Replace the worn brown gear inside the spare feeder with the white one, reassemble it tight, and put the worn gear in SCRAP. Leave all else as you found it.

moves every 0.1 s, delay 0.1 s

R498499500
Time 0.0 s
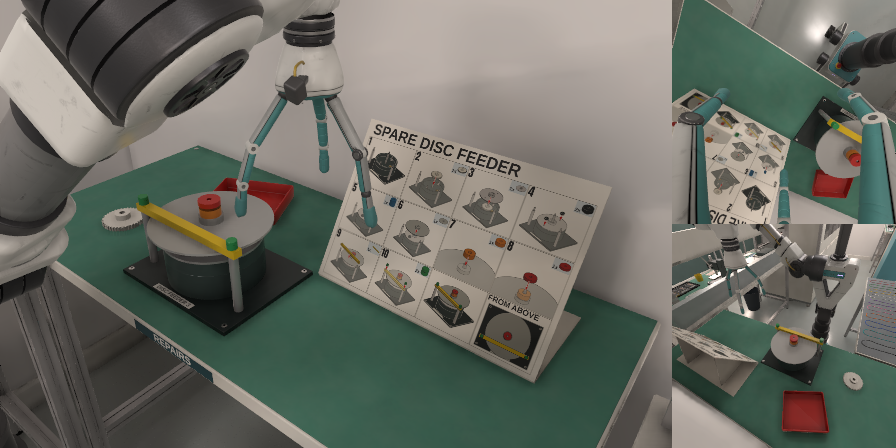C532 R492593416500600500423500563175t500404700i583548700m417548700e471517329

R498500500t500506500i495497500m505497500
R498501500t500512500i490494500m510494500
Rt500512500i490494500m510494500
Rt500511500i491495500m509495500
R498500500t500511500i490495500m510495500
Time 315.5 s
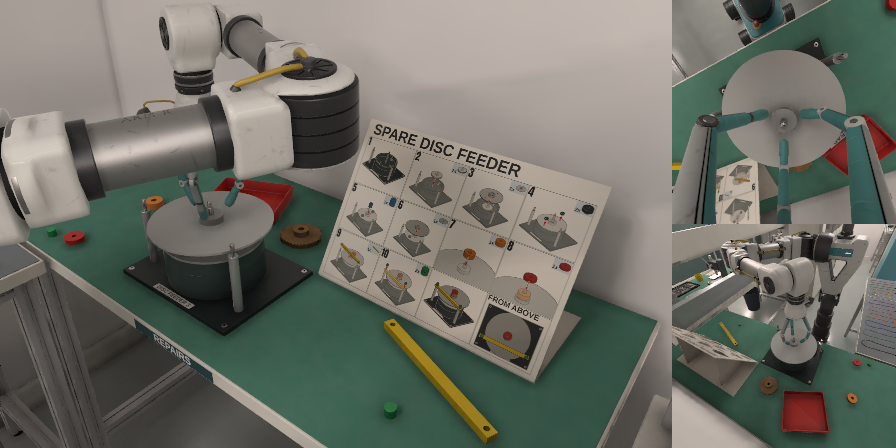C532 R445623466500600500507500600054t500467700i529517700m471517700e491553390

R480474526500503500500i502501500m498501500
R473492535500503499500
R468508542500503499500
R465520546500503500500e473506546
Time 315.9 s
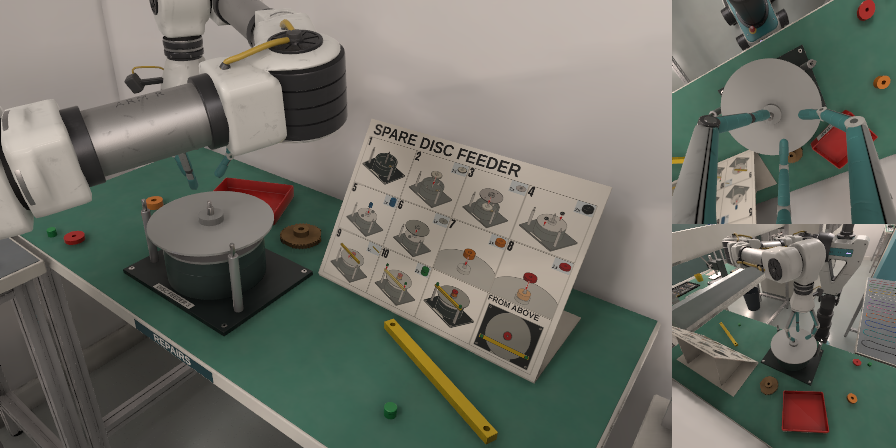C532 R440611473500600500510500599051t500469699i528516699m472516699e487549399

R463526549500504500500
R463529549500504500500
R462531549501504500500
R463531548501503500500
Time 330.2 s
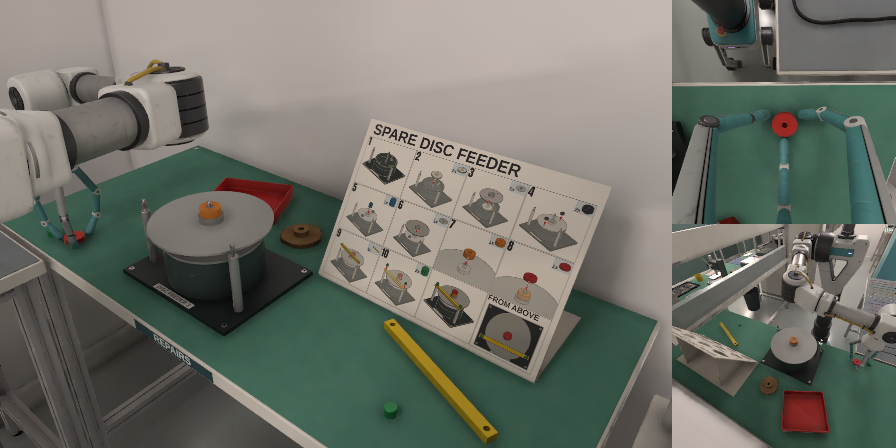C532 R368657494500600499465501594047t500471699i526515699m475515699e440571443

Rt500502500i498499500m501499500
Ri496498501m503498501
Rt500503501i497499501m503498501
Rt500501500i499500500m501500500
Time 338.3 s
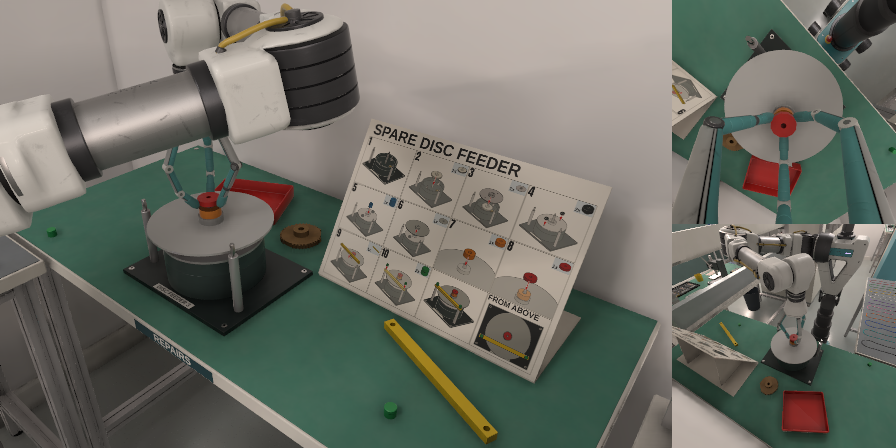C532 R445620466500600500415500553033t500477698i520511699m481511699e490543389

R499500499500530500500t500499500i501500500m499501500
Rt500498500i502501500m499500500
Rt500498500i502501500m499500500
Rt500494500i505504500m494502500
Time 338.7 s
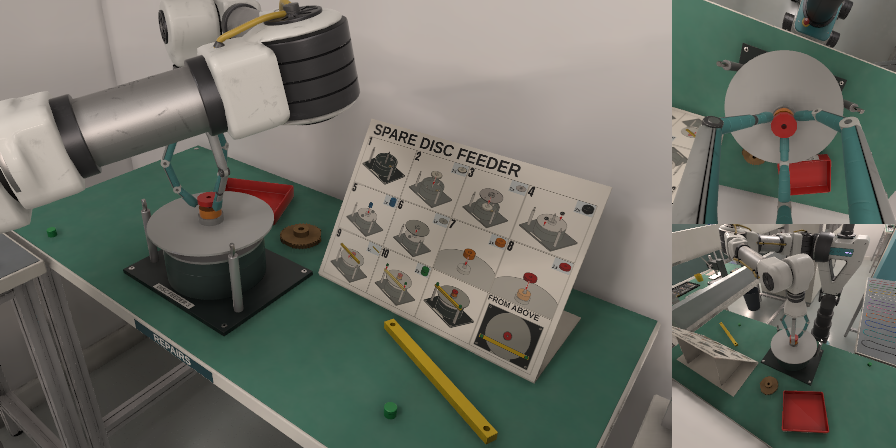C532 R445620466500600500438500578038t500474699i522512699m479513699e490541389

Rt500494501i506504500m492504500
Rt500495501m494503500
R498499500500493500500t500499500i501501500m499501500
R498499500500472500500
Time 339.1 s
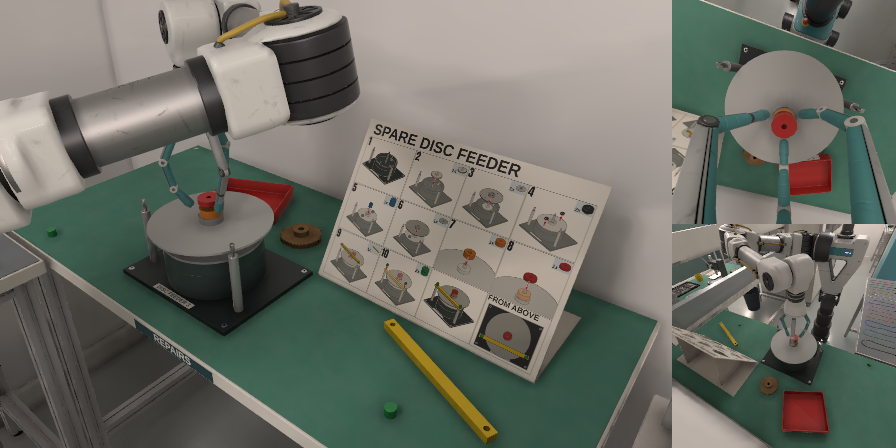C532 R445620466500600500438500578052t500468699i528516699m471516699e490541389

R498499500500451500500t500501500
R499499500500436500500
R499499499500430500500e501505499
R499499499500428499500
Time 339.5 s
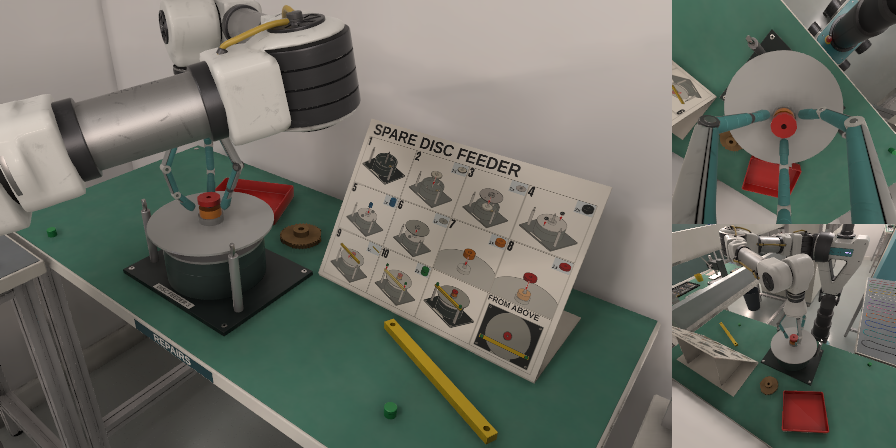C532 R445620466500600500406500535051t500469699i528516699m472516699e490543389

R498498500500427499500
R498498500500427500500
R498499500500427500500
R499499500500428500500
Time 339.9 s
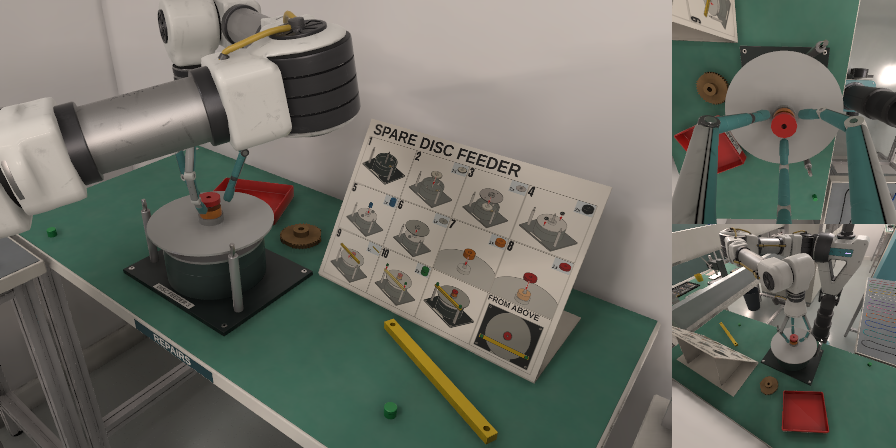C532 R445620466500600500407500463050t500469699i528516699m472516699e490545390

R499499500500428500500e501505499
R498499500500428500500
R498499500500427500500
R498499500501427500500
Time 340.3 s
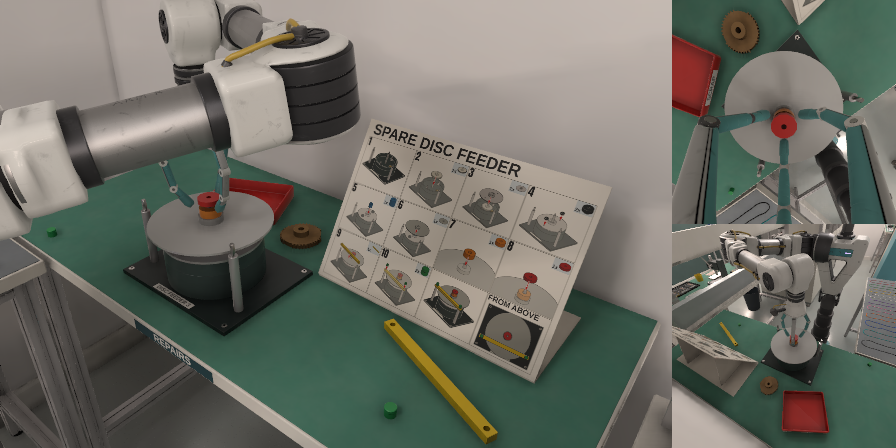C532 R445620466500600500475500403050t500469699i528516699m472516699e491547390

R498499499501427500500e503505497
R499499499500428500500
R499499500500428500500
R499499500500428500500
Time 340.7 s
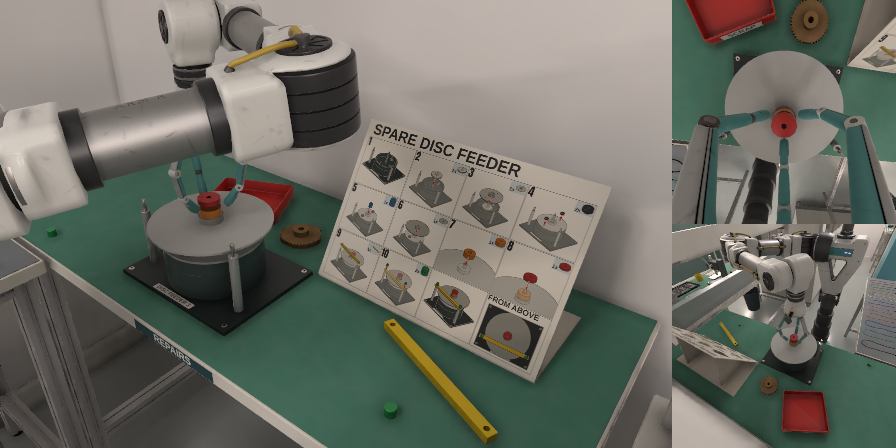C532 R445620466500600500555500417050t500469699i528516699m472516699e491548389

R498499500500427500500
R498499500500427500500e501505499
R498499500500427500500
R499499500500427500500
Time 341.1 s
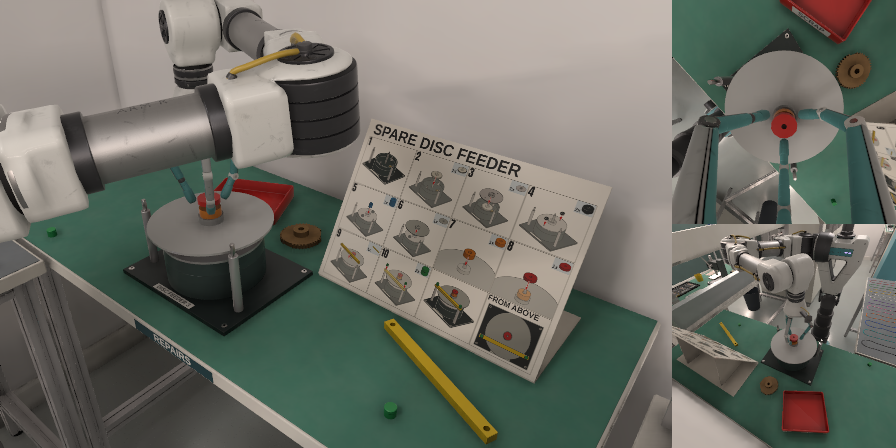C532 R445620466500600500599500485050t500469699i528516699m472516699e491550390

R499499500500428500500e501502498
R499499500500428500500
R498499500500428500500
R498499500500427500500
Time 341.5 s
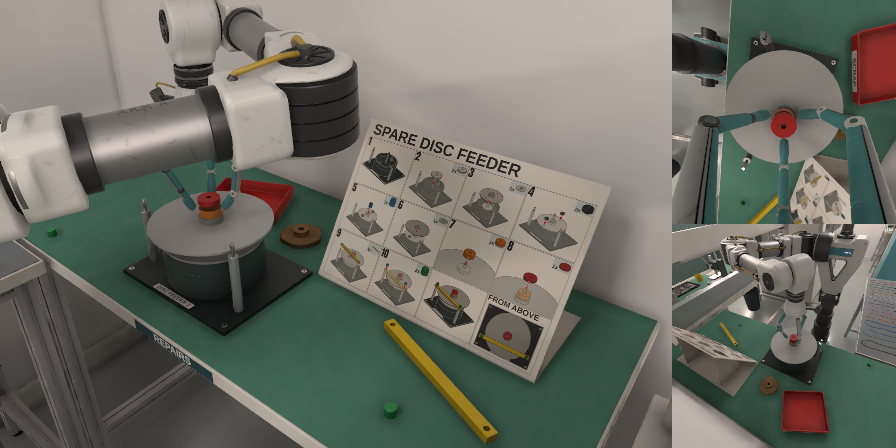C532 R445620466500600500577500563050t500469699i528516699m472516699e491551390

R498499500500431500500t500503500i497499500m503498500
R498499500500441500500t500509500i492496500m508495500
R498499499500455500500t500502500i497498500m503498500
R499499499500473500500t500500501i500500501
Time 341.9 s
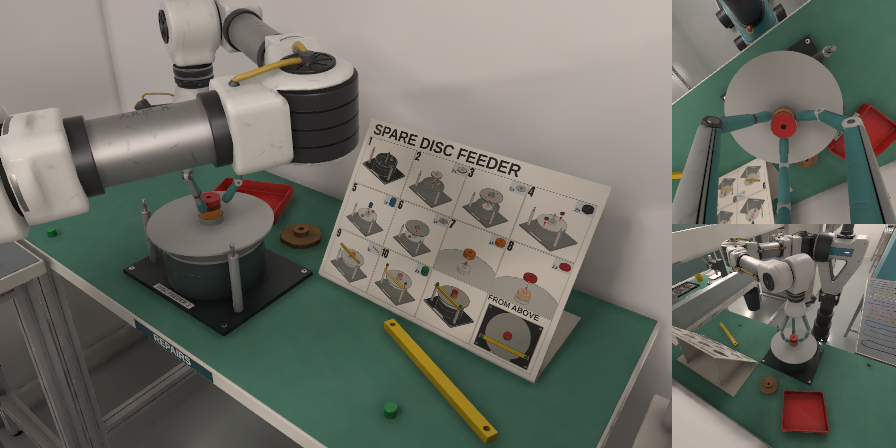C532 R445620466500600500520500598043t500473699i524514699m476514699e491553390

Rt500500501i498499500m500501500
Rt500505499i495497499m505497499
R498499500t500502499i499499500m500500501
Rt500503499m504498500
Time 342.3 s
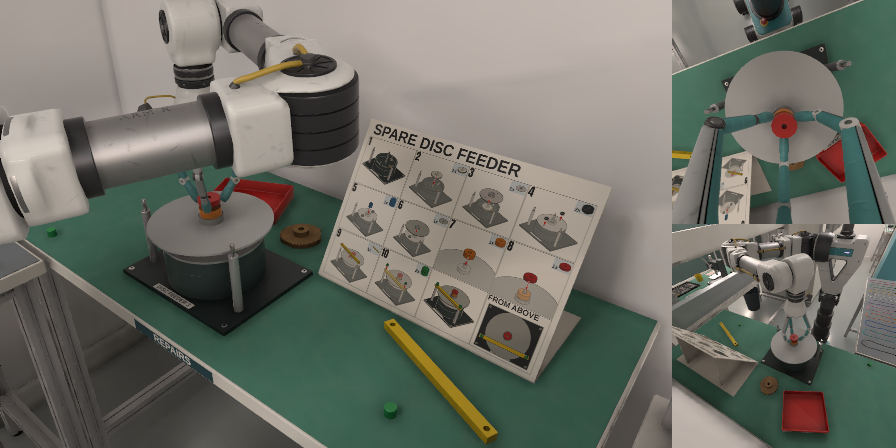C532 R445620466500600500496500600036t500476699i521512699m478513699e491553390

R498499500500501500500t500506499i493496498m506496498
R498499500500517500500t500513497i485491495m514492495
R498499500500539500500i485491495m514492495e501496497
R498499500500558500500i486492496m513491496
R498498500500568499500m512491496
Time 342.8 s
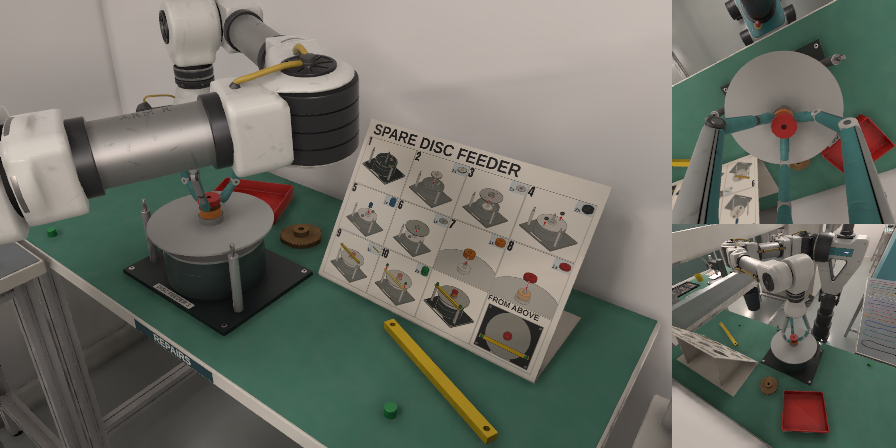C532 R445620466499600500513500599033t500478699i520511699m480513699e491553390

R498498500500572500500
R498499500500573500500
R499499500500573500500e501497497
R499499500500572500500
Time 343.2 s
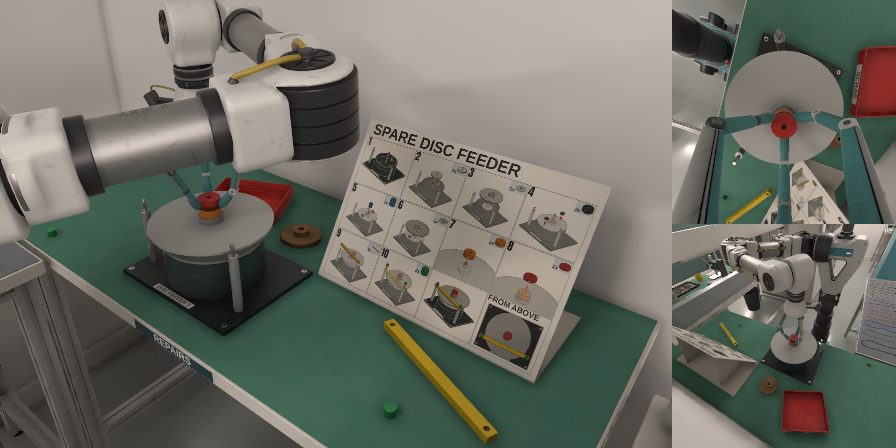C532 R445620466500600500580500560033t500478699i520512699m480513699e491552390

R498499500500572500500
R498498500500573499500
R499499500500573499500m512490496e500493499
R498499500500573499500
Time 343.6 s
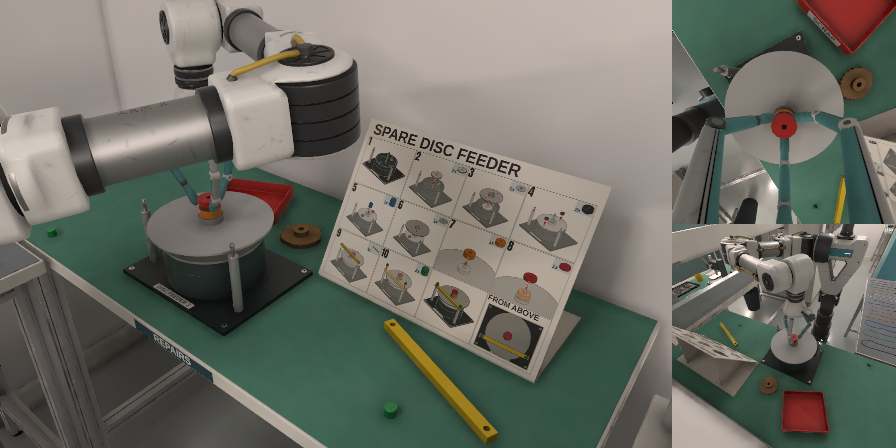C532 R445620466499600500598501481033t500478699i520512699m480513699e491551390

R498499500500573500500
R498499500500573500500
R499499500500573500500
R498498500500572500500
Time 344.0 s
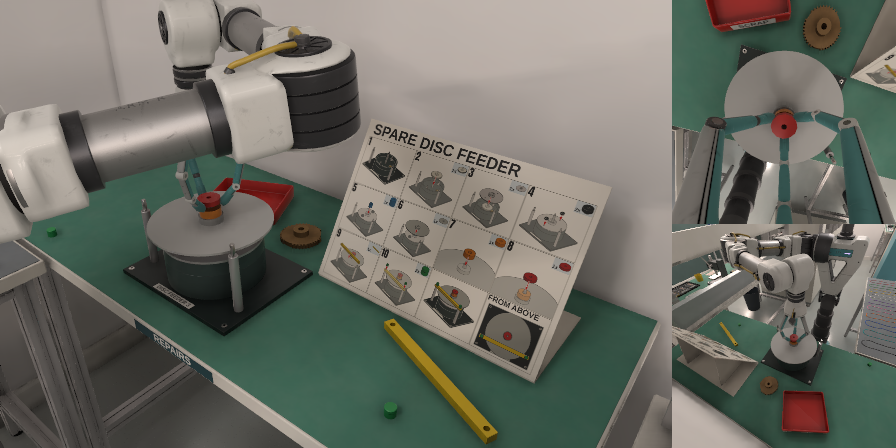C532 R445620466500600500551500414033t500478699i520512699m480512699e491549390

R498499500500572500500e500495498
R498499500500573500500
R498499500500573500500m511489496
R498499500500573500500
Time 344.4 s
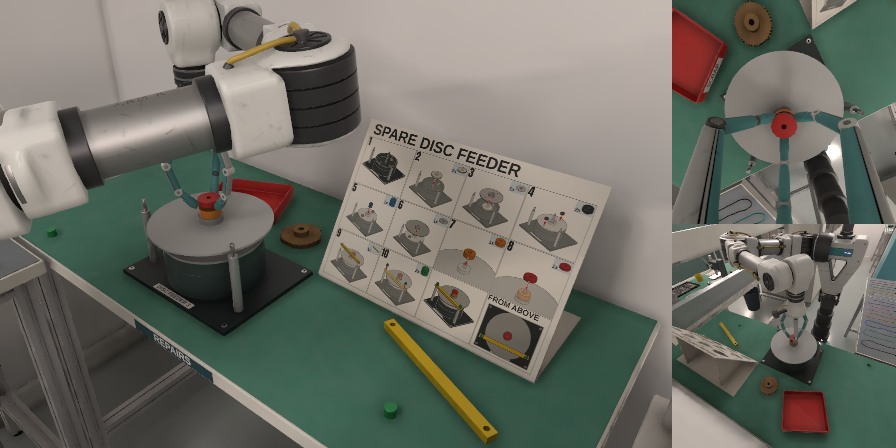C532 R445620466500600500471500404033t500478699i520512699m480512699e491547390

R499499500500573500500e499494499
R499499500500573500500
R498499500500573500500
R498498500500572500500
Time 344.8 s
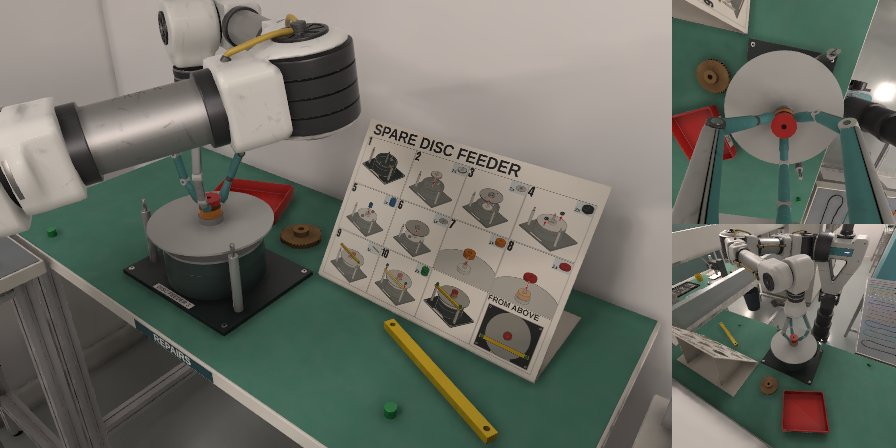C532 R445621466500600500409500458033t500478699i520512699m480512699e490545389

R499499500500572500500
R499499500500572500500i488493497m510491497e500493497
R499499500500565500500t500505499i495497499m505496499
R499498500500553500500t500499500i501500500m499500500
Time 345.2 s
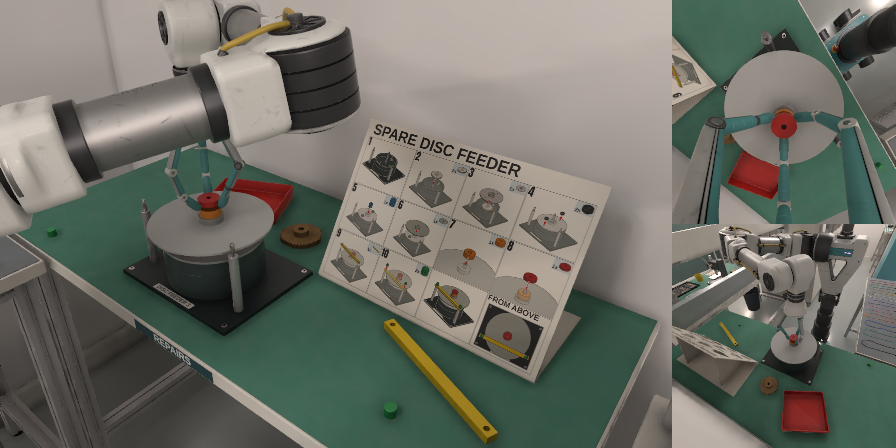C532 R445621466500600500408500539033t500478699i520512699m480512699e490543389

R498499500500535500500i501500500m499500500
R498499500500519500500t500498500i501501500m498500500
Rt500498500i501501500m498500500
Rt500496500i503502500m497502500
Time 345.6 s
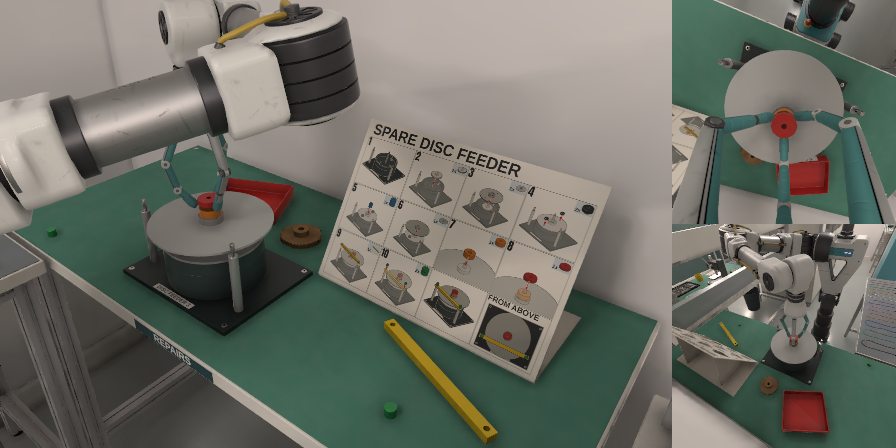C532 R445621466500600500437500577037t500475699i522512700m478513700e490542389

Rt500492500i506504500m494504500
Ri506503500m495503500
R499499500500498500500t500499500i501501500m499500500
R499499500500481500500t500501500i500500499m501500500
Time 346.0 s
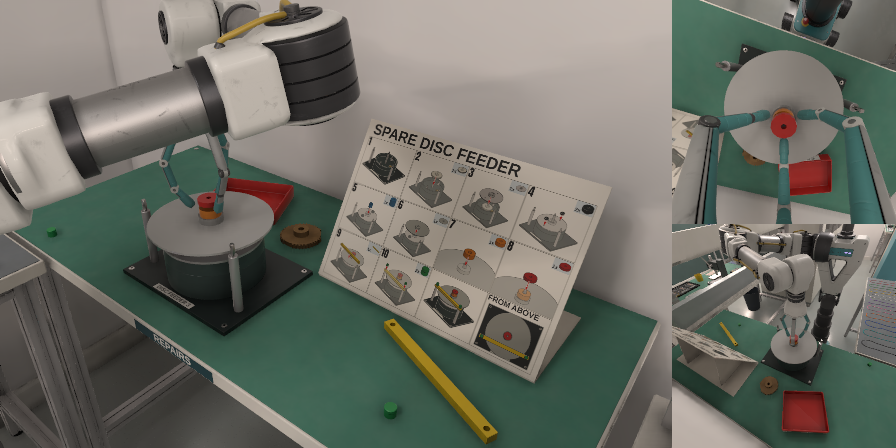C532 R445621466500600500438500579049t500469699i526515700m473516700e490542389

R499499500500459500500i499500500m501500500
R498499500500440500500
R498499499500431500500
R499499499500429499500e501504499
